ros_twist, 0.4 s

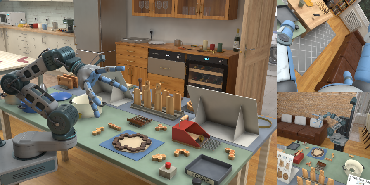R 310 -340 412, 40 -77 -50, -88 -47 1, 160, tips 0 -93 158, 120 0 142, 0 93 158, -120 0 142. Base. Camera -206 -1278 765, 54 78 -31, 82 -57 0

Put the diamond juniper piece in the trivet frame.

twist: {linear: {x: 0.036, y: 0.011, z: -0.038}, angular: {x: 0.01, y: 0.09, z: 0.04}}
gripper: {position: 0.144}
thumb: {thumb_x: 0.000, thumb_y: 0.030, thumb_z: 0.000}
index: {index_x: 0.003, index_y: 0.000, index_z: -0.005}
middle: {middle_x: 0.000, middle_y: -0.030, middle_z: 0.000}
ring: {ring_x: -0.003, ring_y: 0.000, ring_z: -0.005}
cmd_vel: {linear: {x: 0.000, y: 0.000}, angular: {z: 0.000}}
